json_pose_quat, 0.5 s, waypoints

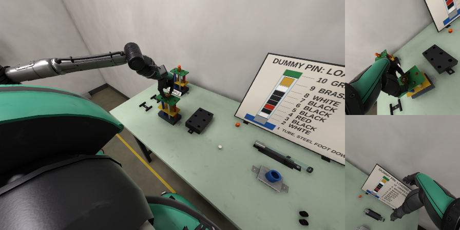R 564 -88 1314, 0 0 -100, 100 0 0, 96, tips 15 -12 123, 21 106 124, 4 106 125, -13 107 122, -28 104 102. L 417 356 1014, 1 -1 -100, -100 5 -1, 14, tips 15 -27 124, 16 -67 125, 7 -45 69, -10 -40 63, -22 -41 56. Base. Head 39 43. Camera 101 52 1337, 51 45 -73, 62 -78 -5
{"right": {"position": [0.564, -0.088, 1.314], "rotation": [0.001, -0.707, -0.707, 0.001], "gripper": 0.096, "thumb": [0.015, -0.012, 0.123], "index": [0.021, 0.106, 0.124], "middle": [0.004, 0.106, 0.125], "ring": [-0.013, 0.107, 0.122], "little": [-0.028, 0.104, 0.102]}, "left": {"position": [0.417, 0.356, 1.014], "rotation": [0.000, -0.688, 0.725, -0.004], "gripper": 0.014, "thumb": [0.015, -0.027, 0.124], "index": [0.016, -0.067, 0.125], "middle": [0.007, -0.045, 0.069], "ring": [-0.010, -0.040, 0.063], "little": [-0.022, -0.041, 0.056]}, "base": [0.000, 0.000, 0.000], "head": [0.675, 0.755]}

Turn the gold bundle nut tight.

{"right": {"position": [0.564, -0.088, 1.313], "rotation": [0.000, -0.707, -0.707, 0.000]}, "left": {"position": [0.417, 0.357, 1.015], "gripper": 0.000, "thumb": [0.011, -0.040, 0.121], "index": [0.020, -0.054, 0.122], "middle": [0.007, -0.045, 0.068], "ring": [-0.010, -0.041, 0.062], "little": [-0.021, -0.041, 0.055]}, "head": [0.663, 0.745]}
